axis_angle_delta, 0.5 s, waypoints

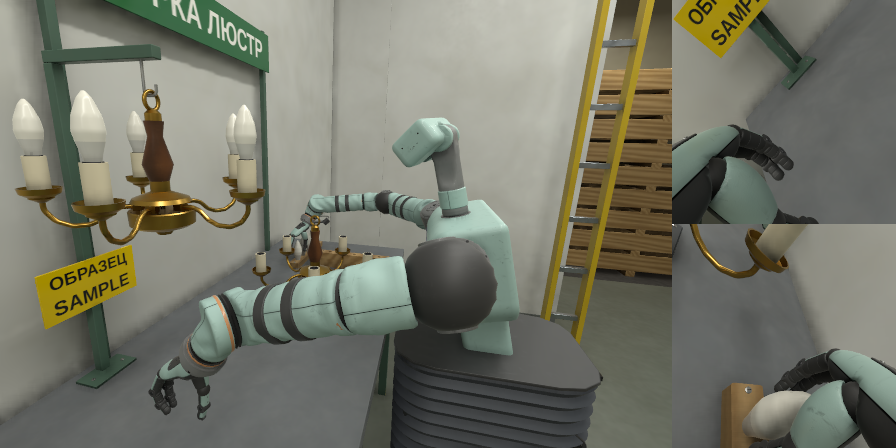R 645 -379 63, 0 0 -100, 67 75 0, 46, tips 13 10 105, 20 68 105, 5 68 106. L 498 482 86, 0 0 -100, -100 0 0, 45, tips 12 -10 104, 20 -68 105, 6 -68 105. Base. Camera 162 852 498, 25 -94 -24, -97 -26 2

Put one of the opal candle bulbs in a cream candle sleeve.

right position: 0.0 0.0 0.0; gripper: 2.9; thumb: 0.0 1.0 0.0; index: 0.0 -0.9 0.0; middle: 0.0 -1.0 0.0
left position: 0.0 0.0 0.0; rotation: -0.99 0.13 0.00 0.1; gripper: 4.5; thumb: 0.0 -0.1 0.0; index: 0.0 0.0 0.0; middle: 0.0 0.0 0.0
base: 0.0 0.0 0.0
